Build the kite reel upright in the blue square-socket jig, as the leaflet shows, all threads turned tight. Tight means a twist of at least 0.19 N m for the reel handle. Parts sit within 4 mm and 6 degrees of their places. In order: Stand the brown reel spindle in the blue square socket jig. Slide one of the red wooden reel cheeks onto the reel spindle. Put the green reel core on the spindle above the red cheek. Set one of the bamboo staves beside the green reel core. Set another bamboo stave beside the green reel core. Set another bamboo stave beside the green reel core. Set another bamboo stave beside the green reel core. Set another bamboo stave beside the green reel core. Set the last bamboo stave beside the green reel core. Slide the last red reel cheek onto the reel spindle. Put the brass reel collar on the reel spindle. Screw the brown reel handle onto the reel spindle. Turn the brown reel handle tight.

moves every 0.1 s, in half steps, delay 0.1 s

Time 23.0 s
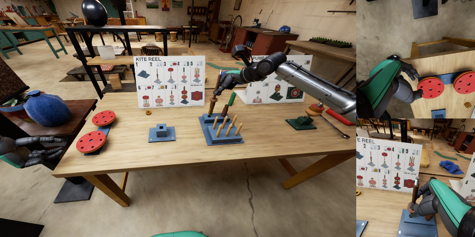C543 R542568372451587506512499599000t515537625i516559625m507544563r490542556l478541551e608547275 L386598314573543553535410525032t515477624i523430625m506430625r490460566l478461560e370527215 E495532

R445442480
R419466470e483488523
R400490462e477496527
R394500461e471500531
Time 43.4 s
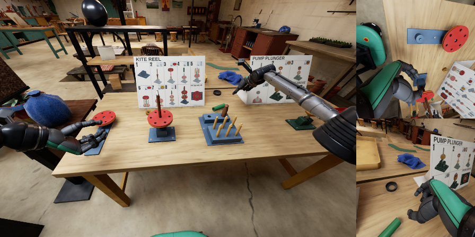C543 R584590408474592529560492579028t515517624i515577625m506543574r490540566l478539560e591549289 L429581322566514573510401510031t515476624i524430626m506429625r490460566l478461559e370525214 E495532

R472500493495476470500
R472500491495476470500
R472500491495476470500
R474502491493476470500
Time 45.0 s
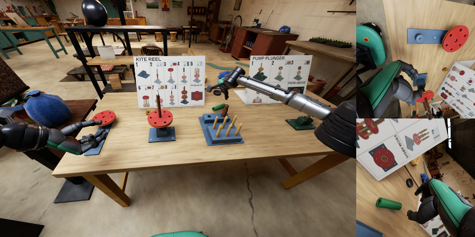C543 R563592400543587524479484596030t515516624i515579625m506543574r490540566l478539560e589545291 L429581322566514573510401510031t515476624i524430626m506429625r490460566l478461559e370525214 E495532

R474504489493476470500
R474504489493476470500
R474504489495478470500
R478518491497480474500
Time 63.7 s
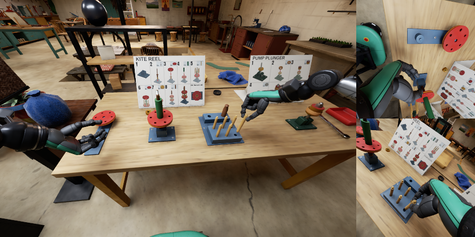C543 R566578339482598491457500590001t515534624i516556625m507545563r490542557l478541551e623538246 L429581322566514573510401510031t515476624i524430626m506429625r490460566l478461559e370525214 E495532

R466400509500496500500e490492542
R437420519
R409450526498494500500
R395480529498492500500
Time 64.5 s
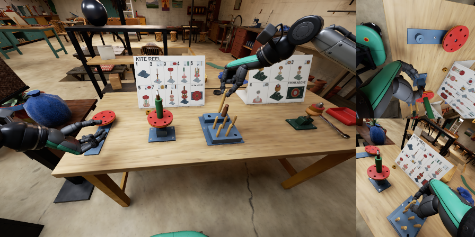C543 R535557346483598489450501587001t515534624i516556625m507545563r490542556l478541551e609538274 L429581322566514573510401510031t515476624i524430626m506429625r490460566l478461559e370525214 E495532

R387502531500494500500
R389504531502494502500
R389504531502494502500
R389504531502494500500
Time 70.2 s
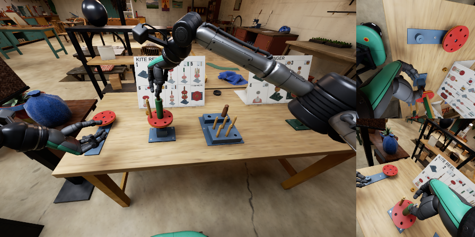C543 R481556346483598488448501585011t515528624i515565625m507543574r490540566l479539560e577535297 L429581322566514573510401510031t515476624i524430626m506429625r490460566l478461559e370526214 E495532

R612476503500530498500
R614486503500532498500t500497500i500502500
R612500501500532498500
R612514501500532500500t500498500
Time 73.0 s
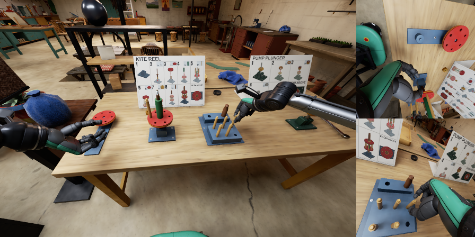C543 R565594351481598506531500595014t515526624i515567625m507543574r490540566l479539560e620543257 L429581322566514573510401510031t515476624i524430626m506429625r490460566l478461559e370526213 E495532

Ri500495500
Rt500504500i500495500
Rt500504500i501495500
Rt500504500i501494500
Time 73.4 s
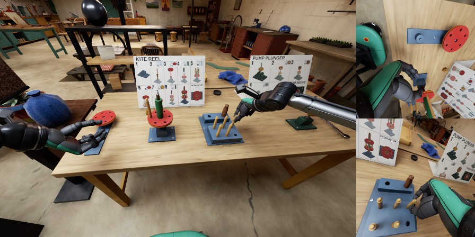C543 R565594351481598506531500595007t515531624i515562626m507543574r490540566l479539560e620543257 L429581322566514573510401510031t516476624i524430626m506429625r490460566l478461559e370526214 E495532

Rt500504500i501494500
Rt499500500i500497500
Rt500504499i500495498r500500499l500500499
Rt501509497i501492496m500500497r500500497l500500497
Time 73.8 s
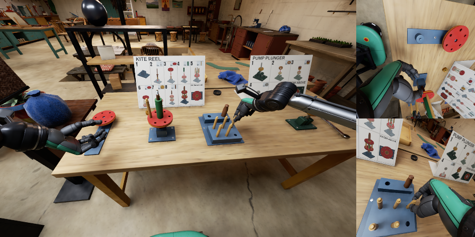C543 R565593351481598506531500595003t515532625i516557626m507543574r490540566l479539560e620543257 L429581322566514573510401510031t515476624i524430626m506429625r490460566l478461559e370526214 E495532

Rt501511496i501491496
Rt501511497i502491497m500500497r500500497l501500497
Ri502490497m500500497r500500497
Rm500500497l501501498
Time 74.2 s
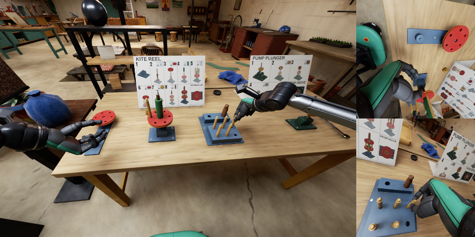C543 R565594351481598506531500595001t515534624i516557625m507544571r490540562l479539556e620543257 L429581322566514573510401510031t516476624i524430626m506429625r490460566l478461559e370526214 E495532

Rm500500497r500500497l500500498
hold
R500490500m500500497r500501497l500500498
R500472498
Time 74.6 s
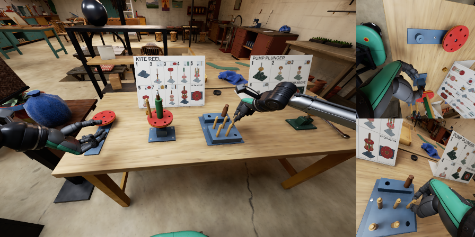C543 R565594351481598506531500595001t515534624i517557626m507544567r490540560l479540554e620543257 L429581322566514573510401510031t515476624i524430626m506429625r490460566l478461559e370526214 E495532

R500454498m500500497l500501498
R500442500e500484502
R498430500m500501498r500501499l500501499e498480506
R498414500500498500500
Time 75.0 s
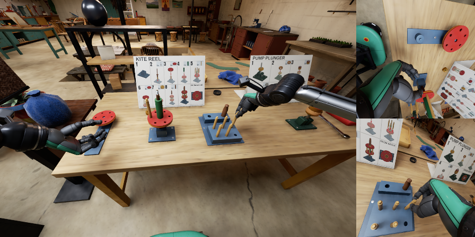C543 R565584351481598506531500595001t515534624i517557626m507544564r490541557l478541552e620540257 L429581322566514573510401510031t516476624i524430626m506429625r490460566l478461559e370526214 E495532

R492402500
R486392503r499501499l500501499
R462402506
R429426513
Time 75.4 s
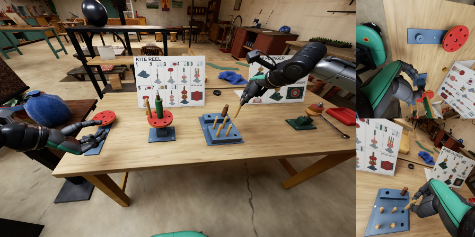C543 R563564351481598506530500595001t515534624i517557626m507545563r490542556l478542551e618537262 L429581322566514573510401510031t515476624i524430626m506429625r490460566l478461559e370526214 E495532

R401458520e455488580
R387484525e448492582
R385498527e439494581
R383504525e433496577
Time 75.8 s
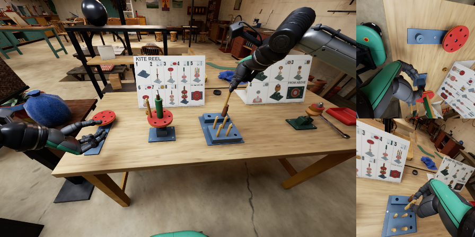C543 R543557354481598506530500595001t515534624i517557626m507545563r490542556l478542551e607535277 L429581321566514573510401510031t516476624i524430626m506429625r490460566l478461559e370525213 E495532

R385504523
R385504523
R385504525
R385504525
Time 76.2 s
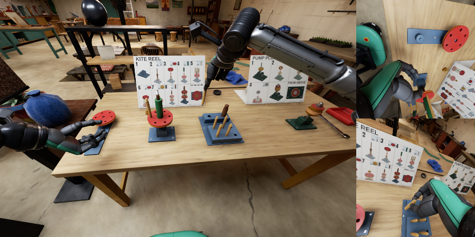C543 R520557358481598506530500595001t515534624i517557626m507545563r490542556l478542551e590534291 L429581322566514573510401510031t515476624i524430626m506429625r490460566l478461559e370525213 E495532

R385504525e404488550
R385504523e402486542
R391504519e403488534
R400506512502500500500e411494526
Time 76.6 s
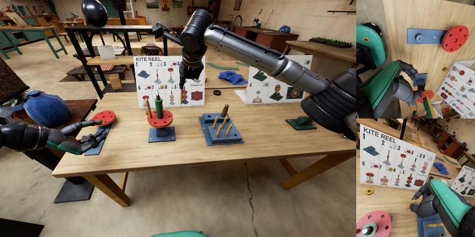C543 R499559362481598506531500595001t515534624i517557626m507545563r490542556l478542551e575533298 L429581322566514574510401510031t515476624i524430626m506429625r490460566l478461559e370526214 E495532

R418506502e433496515
R435508487
R449510474
R456514464t502510497r500501500
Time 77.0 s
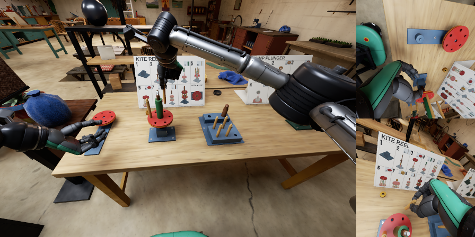C543 R482560362481598507530499595001t515534624i517557626m507545563r490542556l478542551e560532301 L429581322566514573510401510031t516476624i524430626m506429625r490460566l478461559e370526213 E495532

R464512462
R470510465
R481508477
hold
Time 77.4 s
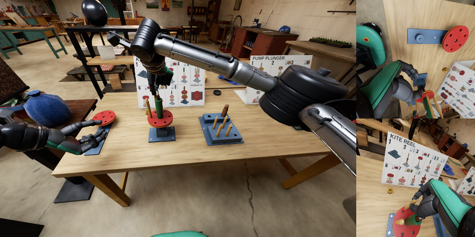C543 R474563354481598507531499595001t516534624i517557626m507545563r490543556l478542551e555533301 L429581322566514573510401510031t515476624i524430626m506429625r490460566l478461559e370526214 E495532

R498500498
hold
hold
R500502500
R502506500
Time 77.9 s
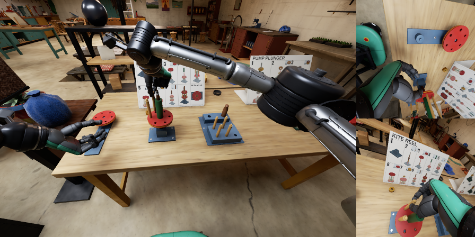C543 R473563353481598507530499595001t516534624i517557626m507545563r490543556l478542551e555533301 L429581322566514573510401510031t516476624i524430626m506429625r490460566l478461559e370526214 E495532

R502508500
R502508502
hold
hold
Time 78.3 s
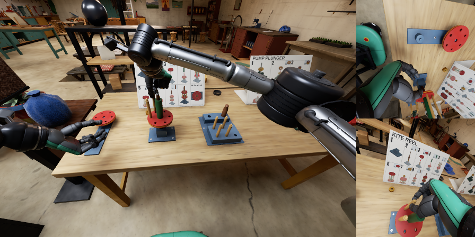C543 R473565354481598507530499595001t516534624i517557626m507545563r490543556l478542551e556534301 L429581322566514573510401510031t516476624i524430626m506429625r490460566l478461559e370526214 E495532

hold
R500502498
R500504498
R502506498
R502506500
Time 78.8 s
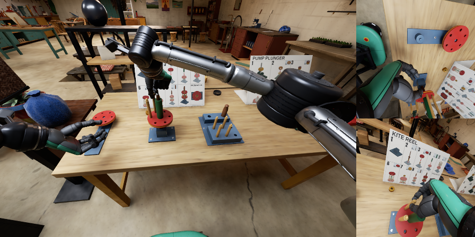C543 R473565353481598507530499595001t516534624i517557626m507545563r490543556l478542551e556534301 L429581322566514573510401510031t515476624i524430626m506429625r490460566l478461559e370526214 E495532

hold
R500502500t501508498i500493498
Rt500503499i500498499
Rt500499500i501500500
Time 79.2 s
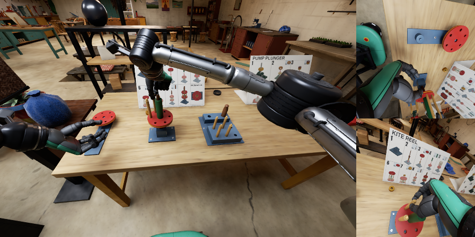C543 R473566353481598507530499595001t516535624i516557626m507545563r490543556l478542551e556535301 L429581322566514573510401510031t515476624i524430626m506429625r490460566l478461559e370526214 E495532

Rt500498500i501501500
Rt500498500i500501500
Rt500498500i499502500
Rt500495500i499507500m500500502r500499501l500499501
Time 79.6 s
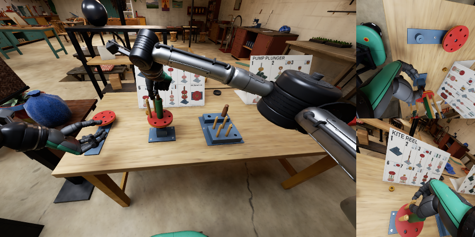C543 R473566353481598507530499595004t516532624i517559626m507545563r490543556l478542551e556535301 L429581322566514573510401510031t515476624i524430626m506429625r490460566l478461559e370526214 E495532

Rt500496500m500500504r500500503l501497503
Rt500498500m500499504r500499504l500499504
Ri499501500m499499507r500498507l501498504
Rm499500504l501499505
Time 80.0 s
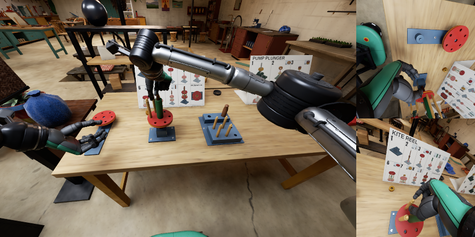C543 R473566353481598507530499595011t515528624i516565626m507544567r490542560l478540554e556535301 L429581322566514573510401510031t515476624i524430626m506429625r490460566l478461559e370526214 E495532

Rm500501504r500499505
Rm500500502r500500502l500500503
Rm500500502r500500501
R500496500m500500502r500500501
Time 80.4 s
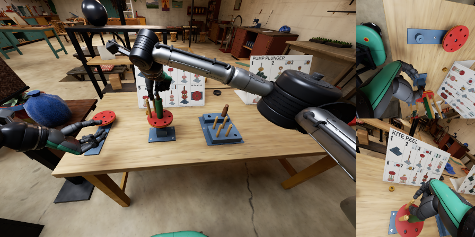C543 R473566353481598507530499595011t516528624i515565626m506544572r490540565l478539559e556535301 L429581322566514573510401510031t516476624i524430626m506429625r490460566l478461559e370526214 E495532

R498484500m500500502
R500472502
R506466504500502500500e504478498
R520468505
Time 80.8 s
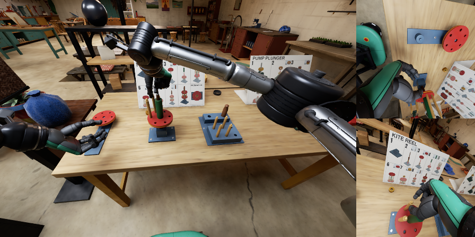C543 R473563354481598507531499595011t516528624i515565626m506544574r490540566l478539559e555534301 L429581322566514573510401510031t515476624i524430626m506429625r490460566l478461559e370526214 E495532

R544474508500504502500
R568480509500504502500
R591484510500506502500
R605486509500506502500t500498500i500502500
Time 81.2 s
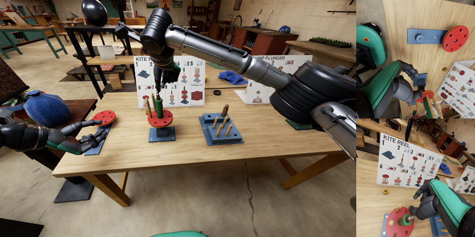C543 R486557356480598508534499594011t516528624i515565626m506544574r490540566l478539559e565532300 L429581322566514573510401510031t516476624i524430626m506429625r490460566l478461559e370526213 E495532

R612494501500508502500i500503500e591504472
R612504491500508502500e595506464
R609518477500508502500
R603532467500506500500
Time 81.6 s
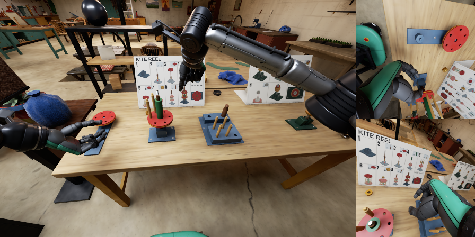C543 R508558356479597510539499592014t515526624i515568626m506544574r490540566l478539559e584534294 L429581322566514573510401510031t516476624i524430626m506429625r490460566l478461559e370526214 E495532

R598540460500506500500
R596544456500506500500
R596546454498508502500
R594546454498508502500e579510418
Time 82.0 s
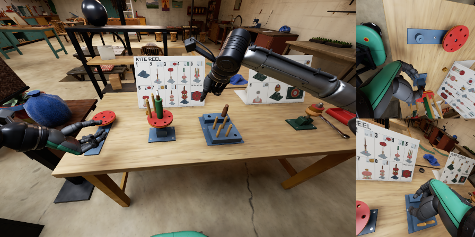C543 R528567348478597511543499590014t515526624i515568626m506544574r490540566l478539559e602539282 L429581322567514573510401510031t516476624i524430626m506429625r490460566l478461559e370526214 E495532

R594546454500506502500
R592544454500506500500
R588544458500506500500
R578544463500506500500
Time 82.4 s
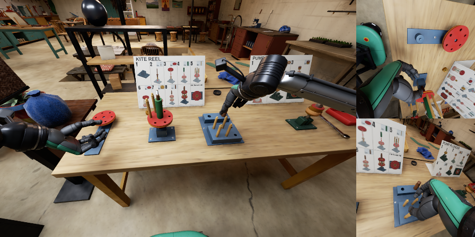C543 R547576340478597512547500588014t515526624i515568626m506544574r490540566l478539559e616540264 L429581322567514573510401510031t515476624i524430626m506429625r490460566l478461559e370526214 E495532

R555550474
R529556485498502500500
R512556495
R504550500
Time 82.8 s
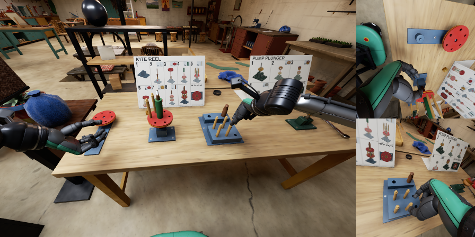C543 R554585337478597512548500588014t515526624i515568626m506544574r490540566l478539559e620540256 L429581322566514573510401510031t515476624i524430626m506429625r490460566l478461559e370526214 E495532

R500540500
R500532498
R500518498
R500506500
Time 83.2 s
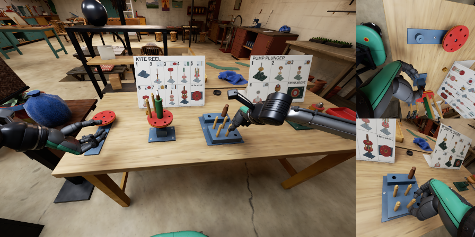C543 R555593336478597512548501587014t515526624i515568626m506544574r490540566l478539559e620542255 L429581322566514573510401510031t515476624i524430626m506429625r490460566l478461559e370526214 E495532

hold
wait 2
R500498502502500500500
R500498504t500503500i500496500
Rt499505500i500493500
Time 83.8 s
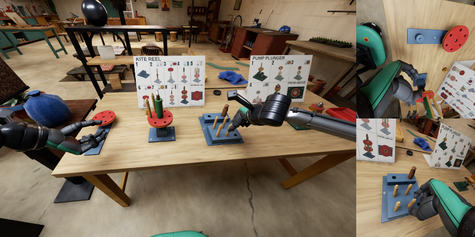C543 R555593337478597513548500587013t515527624i515567626m506544574r490540566l478539559e620542255 L429581322566514573510401510031t515476624i524430626m506429625r490460566l478461559e370526214 E495532

Rt499505500
Rt500505500i501493500
Rt500504500i501493500
Rt500504500i501493500
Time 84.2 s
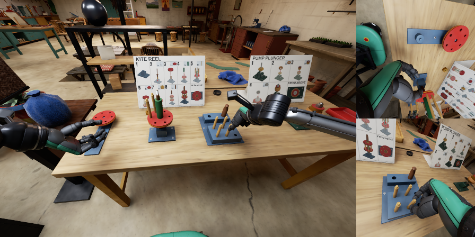C543 R555593337478597513548500587004t515532624i516559626m506544574r490540566l478539559e620542255 L429581322566514573510401510031t515476624i524430626m506429625r490460566l478461559e370526214 E495532

Rt500502500i501494499
Rt501504499i501494498m500500499r500500499
Rt501509497i501491496m500500497r500500497l501501498
Rt501512496i501490496
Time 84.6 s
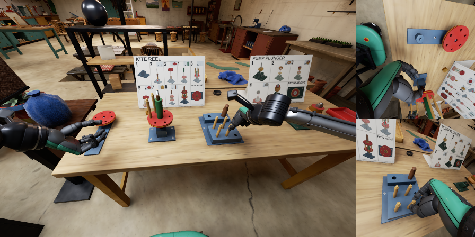C543 R555593337478597513548500587002t515533625i516556626m506544573r490540565l479539559e620542255 L429581322566514573510401510031t516476624i524430626m506429625r490460566l478461559e370526214 E495532

Rt501513496i502489496m500500497r500500497l501501497
Rt501512497m500500497r500500497
Rt501511497m500500497r500500497l500500498
Rm500500497r500500497l500500498
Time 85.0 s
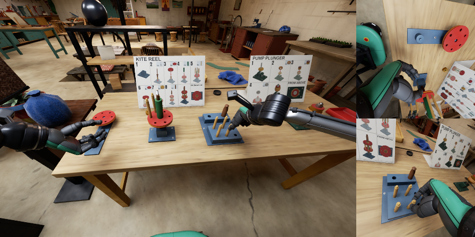C543 R555593337478597513549500587001t515534624i516556626m506544569r490540562l479540556e620542255 L429581322566514573510401510031t515476624i524430626m506429625r490460566l478461559e370526214 E495532

hold
Rm500500497r500501497l500501498
R500490500
R500476500m500500497r500501498l500501498
R500458500
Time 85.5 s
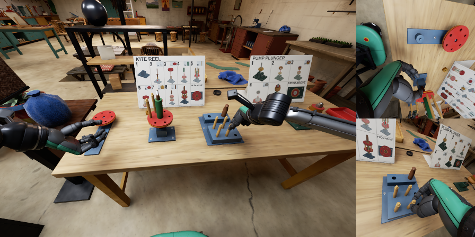C543 R555591337478597513549500587001t515534624i517556626m507544565r490541558l478541553e620542255 L429581322566514573510401510031t515476624i524430626m506429625r490460566l478461559e370526213 E495532

R500448500m500501498r500501498l500501498
R500436500
R500424498500500502500
R496410500e498478508
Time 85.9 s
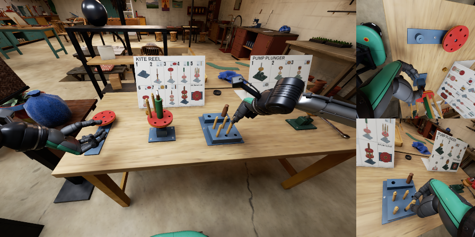C543 R555579337477597513549500587001t515534624i517556626m507545563r490542556l478542551e620540255 L429581322566514573510401510031t515476624i524430626m506429625r490460566l478461559e370526214 E495532

R494400500
R474402501500506500500
R446416500498512500500
R418442504498518500500
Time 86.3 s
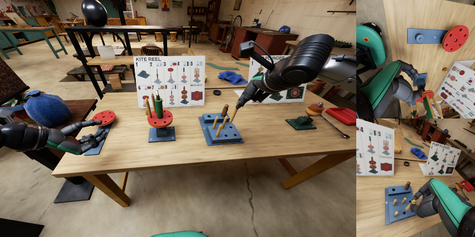C543 R550560337478596514552500585001t515534624i517556626m507545563r490542556l478542551e617536263 L429581322566514573510401510031t515476624i524430626m506429625r490460566l478461559e370526214 E495532

R398472504498524500500e429488611
R388494505500526498500e415484610
R386502505500526498500e408468598
R386502503500526500500e404448582
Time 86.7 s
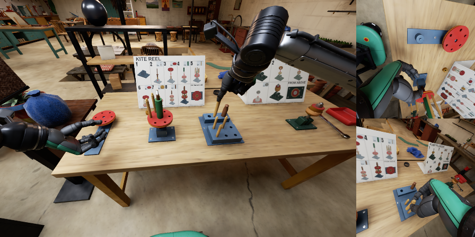C543 R529557337481597517566500575001t515534624i517556626m507545563r490542556l478542551e600532284 L429581322566514574510401510031t515476624i524430626m506429625r490460566l478461559e370526213 E495532

R388504503500526500500t502511497r499501500e395434569
R388502503500526500500e384430557
R388504503500526500500e380428543
R390504503500526500500e375428529
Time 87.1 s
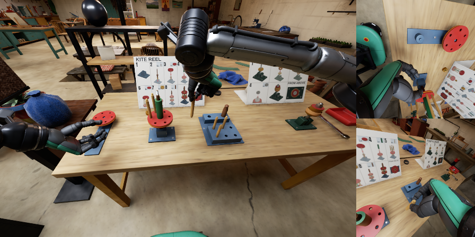C543 R507558337485597520579500562001t515534624i517556626m507545563r490543556l478542551e577519295 L429581322566514573510401510031t515476624i524430626m506429625r490460566l478461559e370525214 E495532

R394502503500524500500e372432514
R404502502502520502500e384440501
R420510499500516502500e400454492
R434506501500510502500e423468489
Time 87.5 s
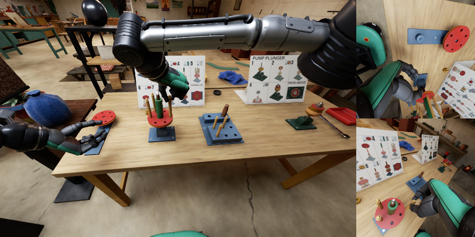C543 R488559337488597523587499549001t515534624i517556626m507545563r490543556l478542551e553506295 L429581322566514573510401510031t515476624i524430626m506429625r490460566l478461559e370525213 E495532

R444512498e438494497
R452514498e452506500
R460512498500500500500e462512502
R474510497e472508501
